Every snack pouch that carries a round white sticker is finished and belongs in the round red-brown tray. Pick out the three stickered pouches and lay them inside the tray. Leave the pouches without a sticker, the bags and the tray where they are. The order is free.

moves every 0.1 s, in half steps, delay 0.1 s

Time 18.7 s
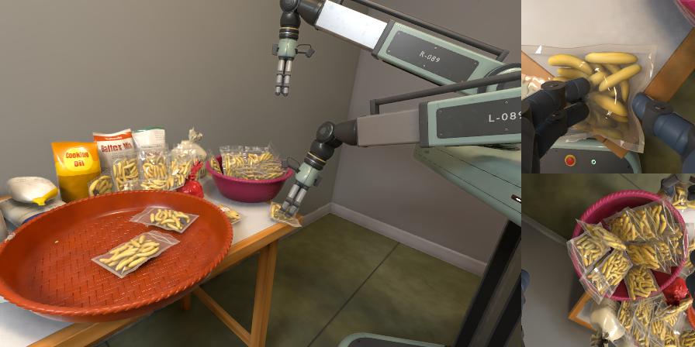C519 R516510476500600500489500401126t500425646i512574647m488574647e537456465 L524591426461592492515515598031t500526645i512478647m488477647e563527412

Lt500495500i500506500
Lt500494500i500506500m500506500
Lt500494499i500507499m500506499
Lt500494499i500507499m500507499
Lt500494499i500507499m500507499
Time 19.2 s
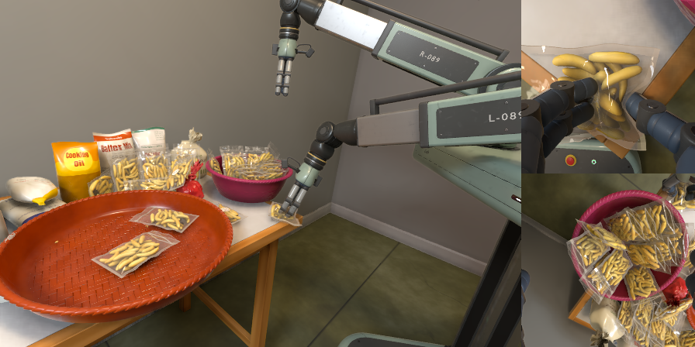C519 R516510476500600500489500401126t500425646i512574647m488574647e537456465 L524591426461592492515515598021t500521646i512484647m488481647e563527412

Li500506499
Lt500494500i500506500m500501500
Li500506499m500501499
Lt500494499i500507499
Lt500493499i500508499
Lt500498499
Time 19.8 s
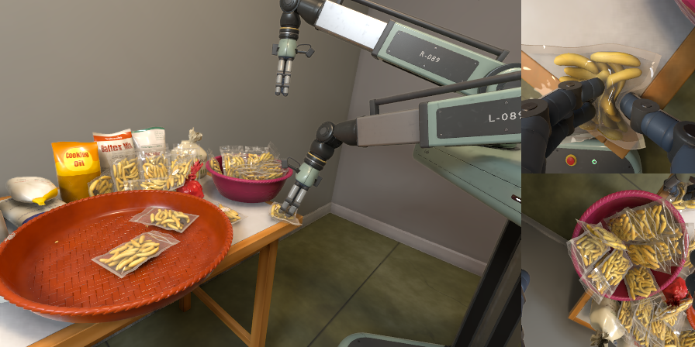C519 R516510476500600500489500401126t500425646i512574647m488574647e537456465 L524591426461592492515515598013t500516646i512489648m488482647e563527412

Lt500496498i500505498m500503499
Lt500491496i500508496m500507498
Lt500487495i500510495m500510497
Lt500487495i500510495m500510497
hold
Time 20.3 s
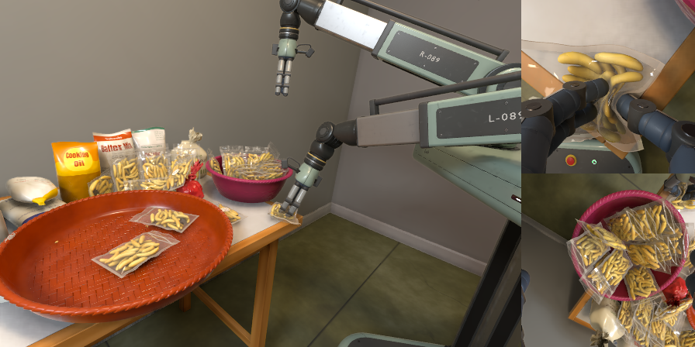C519 R516510476500600500489500401126t500425646i512574647m488574647e537456465 L524591426461592492515515598007t500512645i512493647m488484646e563527412

Li500509496
L500496500t500491496
L500480500
L500460500
L500442500
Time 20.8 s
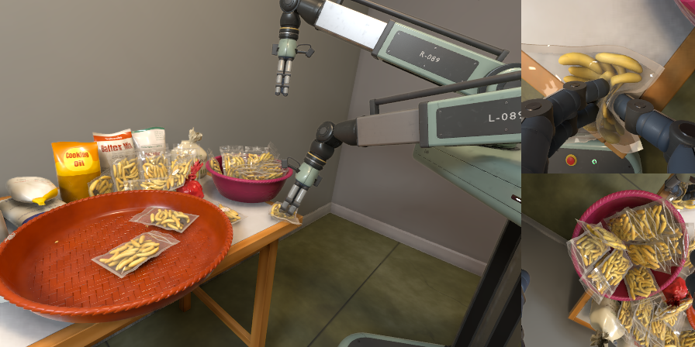C519 R516510476500600500489500401126t500425646i512574647m488574647e537456465 L524589426461592492515515598003t500511645i512493647m488488645e563525412

L498434498
L496426498
L494418496
L490402494
L486390490
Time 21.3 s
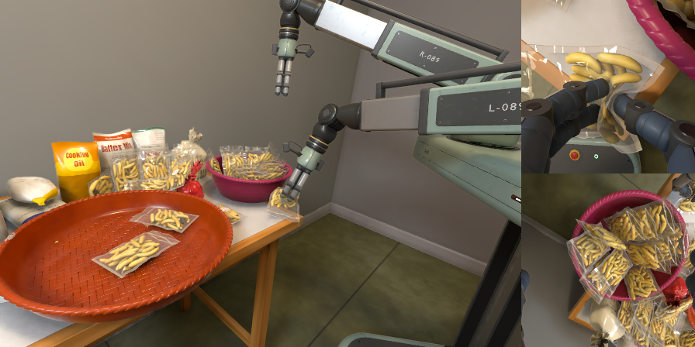C519 R516510476500600500489500401126t500425646i512574647m488574647e537456465 L524577426461592492515515598002t500510644i512493647m488489645e563516411

L484386489
L484394489
L488412492
L490436494
L494462496
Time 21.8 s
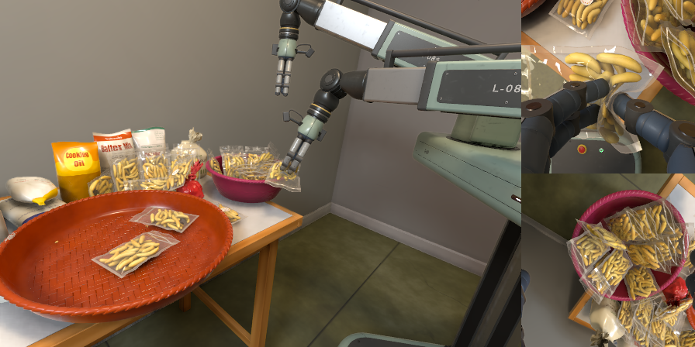C519 R516510476500600500489500401126t500425646i512574647m488574647e537456465 L521556424461592492515515598002t500510644i512493647m488489645e561499410

hold
hold
L500498498
hold
hold
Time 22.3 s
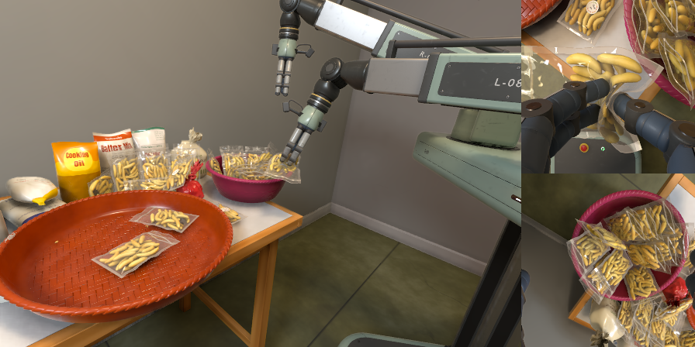C519 R516510476500600500489500401126t500425646i512574647m488574647e537456465 L521551424461592492515515598002t500510644i512493647m488489645e561495409

hold
L483500483496500500500
L463502465492500502500m500504499
L436502440484500501500t500492497i500508497
L419504423480500503500m500503499
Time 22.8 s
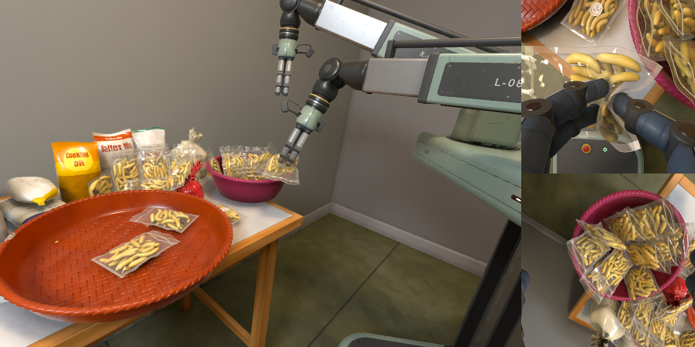C519 R516510476500600500489500401126t500425646i512574647m488574647e537456465 L518552422461591490515517597002t500510644i512493647m488489645e559495409

L403504411476500503500
L397504404474500503500
L393504400472500503500
L393504400472500505500
L393506400472500505500
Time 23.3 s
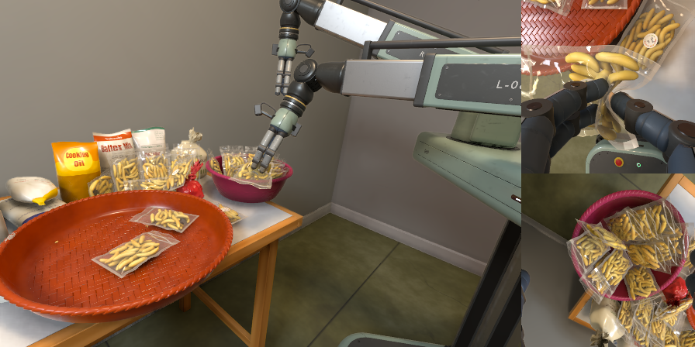C519 R516510476500600500489500401126t500425646i512574647m488574647e537456465 L498553402459588474515534593002t500510645i512493647m488488645e540499401

L393506400472500505500t500493497
L393506400474500505500
L395510400474500505500
L399528406472500505500
L407552419472500503500
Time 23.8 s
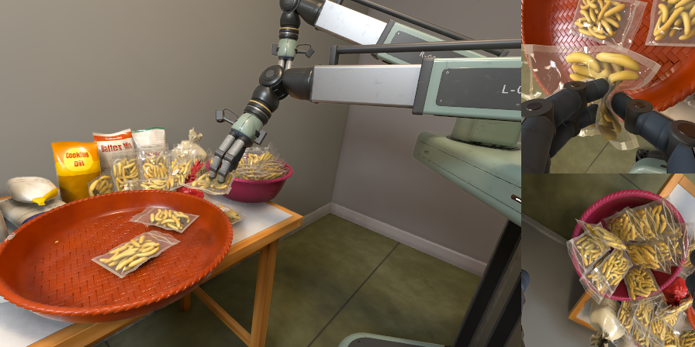C519 R516510476500600500489500401126t500425646i512574647m488574647e537456465 L476555382457580458513552585002t500510645i512493647m488488645e522505393

L432584450480500503500
L459610481
L486616506
L498606514
L503586516
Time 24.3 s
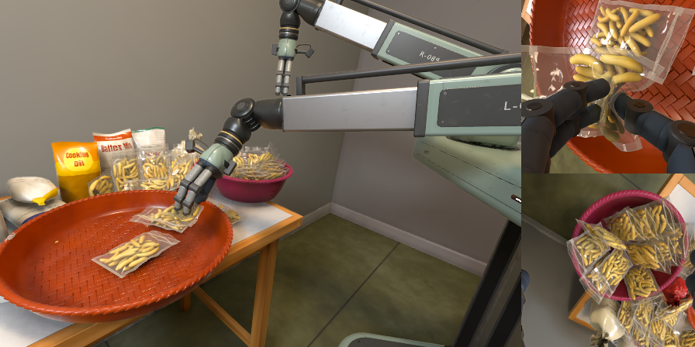C519 R516510476500600500489500401126t500425646i512574647m488574647e537456465 L465571374456574450513561578002t500510645i512493647m488488645e513520393

L504566514
L502540510
hold
hold
hold
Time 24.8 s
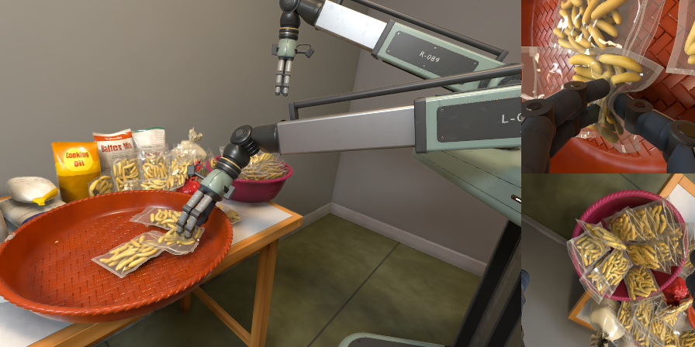C519 R516510476500600500489500401126t500425646i512574647m488574647e537456465 L465584376455574450512561578002t500510645i512493647m488488645e513532395

hold
Li500507497m500503499
L502496500t500502499i500497499m500495500
L502494502t500518501i500480501m500483502
L504494502t500526501i500477500m500476501
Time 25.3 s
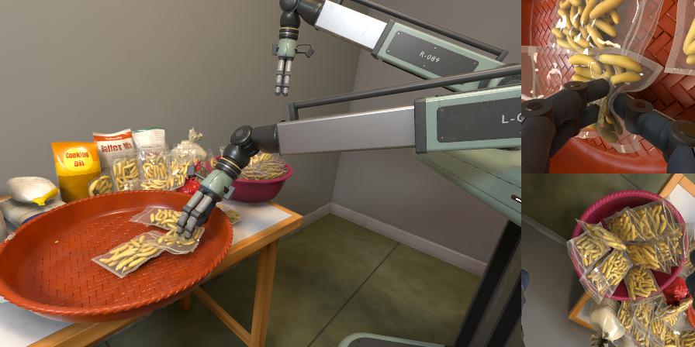C519 R516510476500600500489500401126t500425646i512574647m488574647e537456465 L465584377455574450512561579006t500512645i512491646m488486646e513532395

L504492504t500523501i500476500
L506490504i500484500
L510480510i500491500m500495500
L517470517
L525458527500502500500
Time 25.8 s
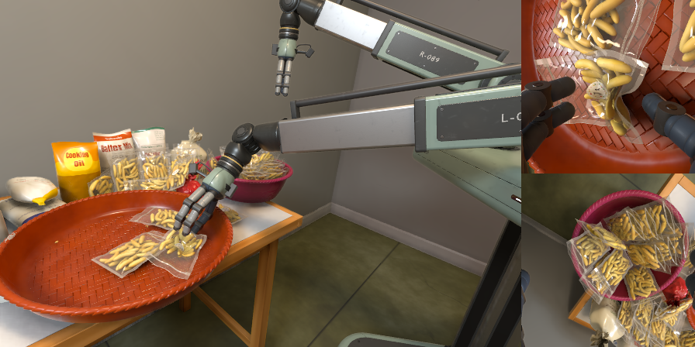C519 R516510476500600500489500401126t500425646i512574647m488574647e537456465 L466582378455574450512561579056t500538646i512465647m488464647e514530396

L533452535498506498500
L533456535498516494500
L529462529496528488500
L525468525495540484500
L525472523495546484500
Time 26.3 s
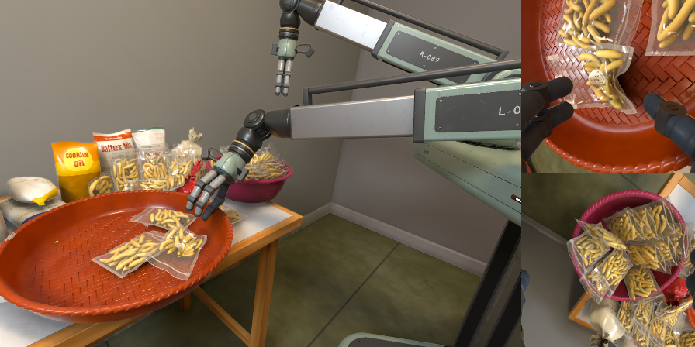C519 R516510476500600500489500401126t500425646i512574647m488574647e537456465 L472574384454575452520561577057t500538646i512464647m488463647e520523399

L527470525493548484500
L527470527495548482500
L529468529493548482500
L531470529495548482500
L533468531495548482500
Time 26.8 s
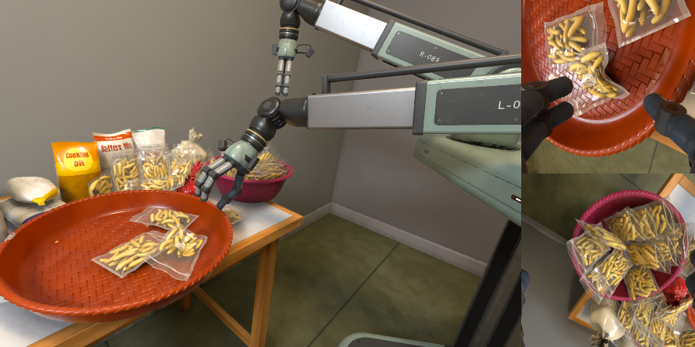C519 R516510476500600500489500401126t500425646i512574647m488574647e537456465 L477569389450579465550560562057t500538646i512464647m488463647e528516397

L533470531495548482500
L531474531495548482500
L529478529495548484500
L527482527493548482500
L525486525493548482500
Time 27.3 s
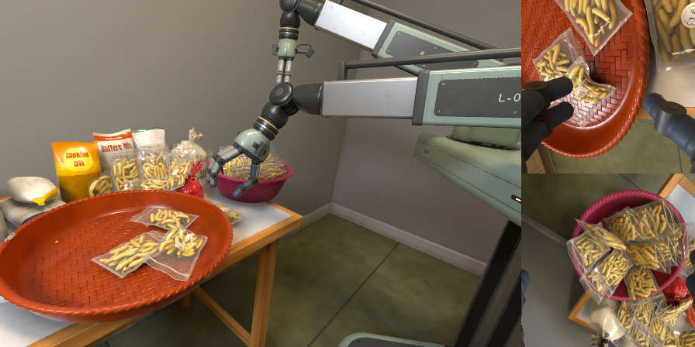C519 R516510476500600500489500401126t500425646i512574647m488574647e537456465 L483563396450584479575554538057t500538646i512464647m488463647e534509395

L523488525493548482500
L521492523495548482500
L519498519495548482500
L517504517495548482500
L517510519495548482500
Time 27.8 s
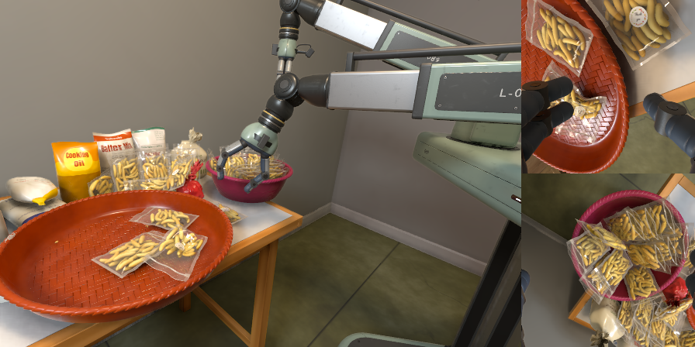C519 R516510476500600500489500401126t500425646i512574647m488574647e537456465 L488562402456589490589545508057t500538646i512464647m488463647e536505393

L517514519495548482500
L515520519495546484500
L512524514495544484500
L508526512495542484500
L504526508495540484500
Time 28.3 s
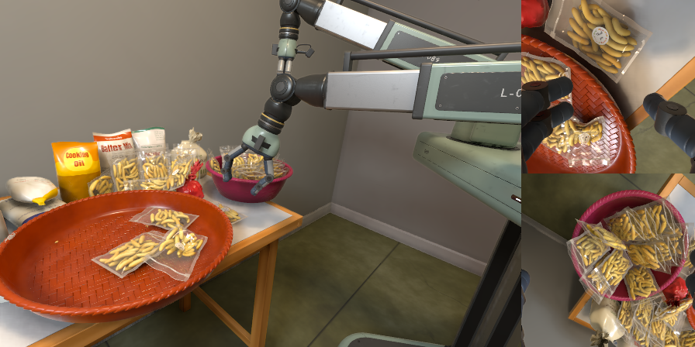C519 R516510476500600500489500401126t500425646i512574647m488574647e537456465 L492566406467594500591532473057t500538646i512464647m488463647e533506392

L500528506495540484500
L496530504494540486500
L494532502496540486500
L492532500496538486500
L494528500496532488500
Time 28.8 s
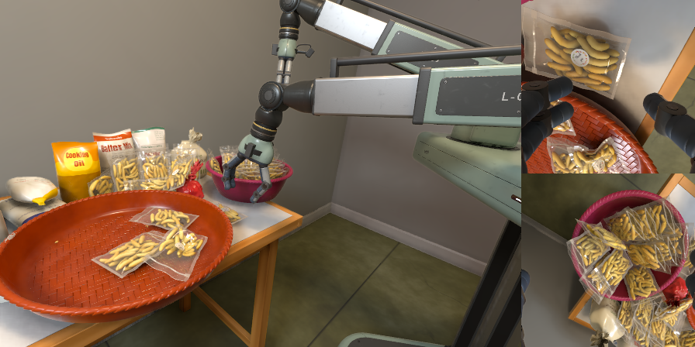C519 R516510476500600500489500401126t500425646i512574647m488574647e537456465 L492572407478597504582521447057t500538646i512464647m488463647e526510391

L496522500496526490500
hold
hold
hold
hold
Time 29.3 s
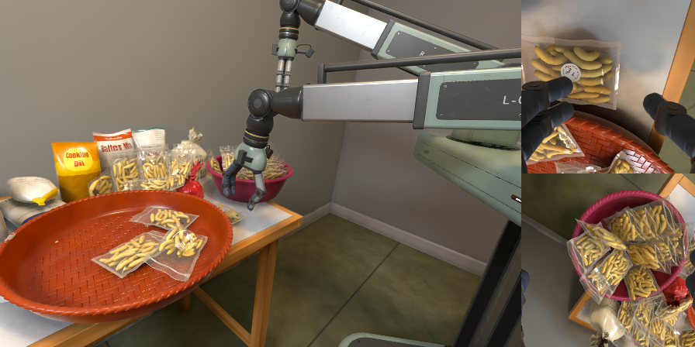C519 R516510476500600500489500401126t500425646i512574647m488574647e537456465 L491576407484599505575516436057t500538646i512464647m488463647e523512391

L494516502
L488532504
L482550505
L480554505
L484552505
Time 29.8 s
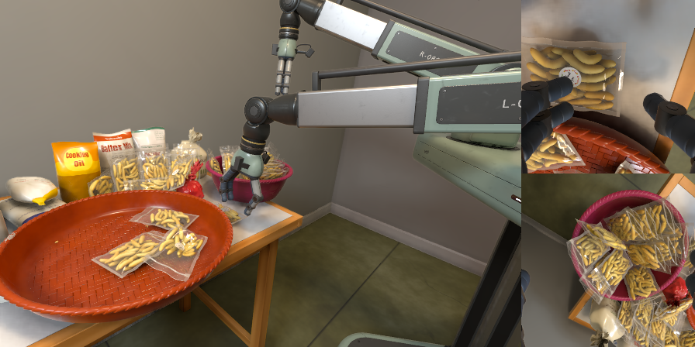C519 R516510476500600500489500401126t500425646i512574647m488574647e537456465 L489581408484599505575516436057t500538646i512464647m488463647e521515392

L486542504
L488536504
L490528502
L494520502
hold
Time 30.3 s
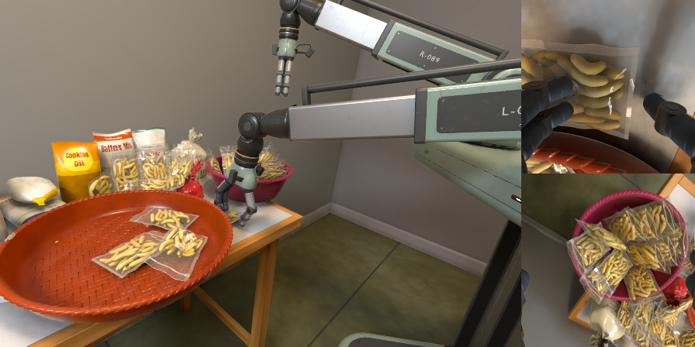C519 R516510476500600500489500401126t500425646i512574647m488574647e537456465 L486589409484598506575516436057t500538646i512464647m488463647e518523393

hold
hold
hold
L500502500t500495500i500505500m500505500
hold
Lt500495500i500505500m500505500
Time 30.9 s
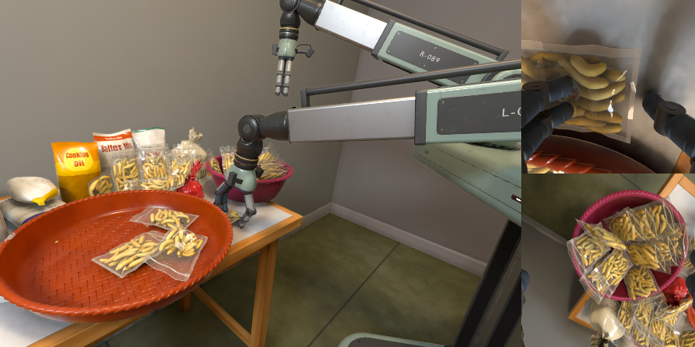C519 R516510476500600500489500401126t500425646i512574647m488574647e537456465 L486590409483598506575516436054t500536646i512465647m488464647e517524393

Lt500494500i500505500m500505500
L500502498i500505500m500505500
Lt500494500i500506500m500505500
Lt500494500i500506500m500506500
Lt500494500i500506500
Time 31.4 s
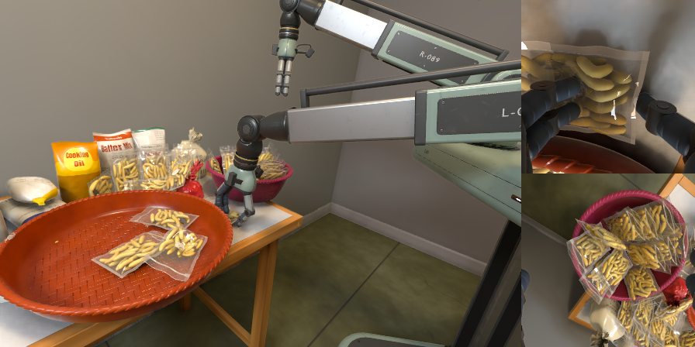C519 R516510476500600500489500401126t500425646i512574647m488574647e537456465 L486590409483598506575516436041t500529646i512470647m488470647e517524393

Lt500494500i500506500m500506500
Lt500494500i500506500m500506500
Lt500494499i500506499m500506499
Lt500493499i500507499m500506499
Lt500494499i500507499m500506499
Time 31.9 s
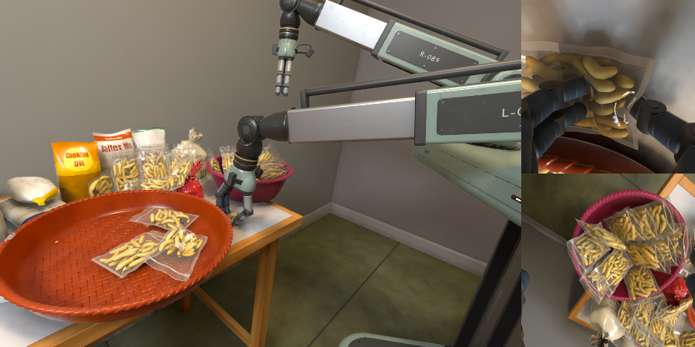C519 R516510476500600500489500401126t500425646i512574647m488574647e537456465 L486591409483598506575516436028t500521646i512476647m488476647e517525393

Lt500495500m500505500
Lt500495500i500505500m500505500
Lt500495500i500505500m500505500
Lt500494500i500506500m500506500
Lt500494500i500506500m500506500
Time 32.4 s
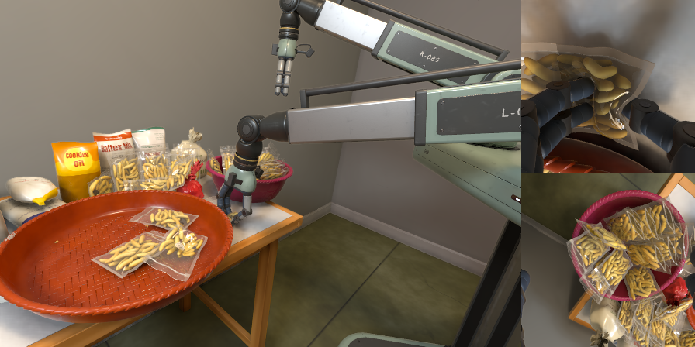C519 R516510476500600500489500401126t500425646i512574647m488574647e537456465 L486591409484598506575516436017t500515646i512481647m488481647e517525393

Lt500493499i500507499m500506499
Lt500493499i500508499m500507499
Lt500493499i500508499m500507499
Lt500498499i500508499m500507499
Li500502499m500507499
